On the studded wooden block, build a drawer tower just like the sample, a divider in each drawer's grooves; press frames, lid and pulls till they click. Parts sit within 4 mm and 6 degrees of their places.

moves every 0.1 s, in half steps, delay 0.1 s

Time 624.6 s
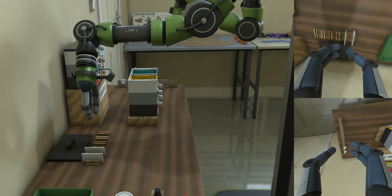C520 R532567651476597501492499400035t500473646i512525647m488525647e611551595 L453596478501600507494507400015t500516645i512485646m488484647e540527488

R502562500e502558500 L502562500e498554500
R502556500e498556500 L502556500e498554500
R502552500e498556500 L502552500e498554500
R502552500e498556500 L502552500e498554500
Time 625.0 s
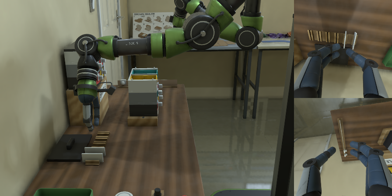C520 R532577651476597501492499400035t500473646i512525647m488525647e611561595 L453606478500600507494507400015t500516645i512485646m488484647e540536488

R502554500e498556500 L502554500e498554500
R502554500e498556500 L502554500e498554500
R502552500e496556503 L502552500e498554500
R502542500e492556503 L502542500e500556500
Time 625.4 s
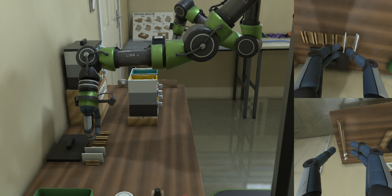C520 R532586651476597501492499400035t500473646i512525647m488525647e611569595 L453615478500600507494507400015t500516645i512485646m488484647e540545488

R502528500e493542505 L502528500e500542500
hold
hold
hold
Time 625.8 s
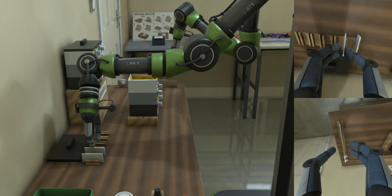C520 R532591651475597501491499400035t500473646i512525647m488525647e610577595 L453619478500600507494507400015t500516645i512485646m488484647e540552488

hold
L504512497
L505522495
L505532495
